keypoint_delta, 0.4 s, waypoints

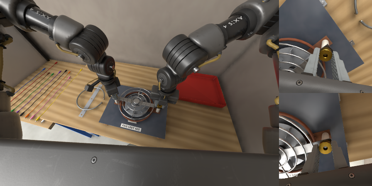R 105 428 224, 0 100 0, 97 0 -26, 25. L -138 428 282, 0 100 0, -41 0 91, 25. Base. Head 3 55. Camera 582, 0 82 57, 100 0 0

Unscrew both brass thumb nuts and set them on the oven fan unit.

R500499500515500460486500540 L500500501477500463521500536 B500500500
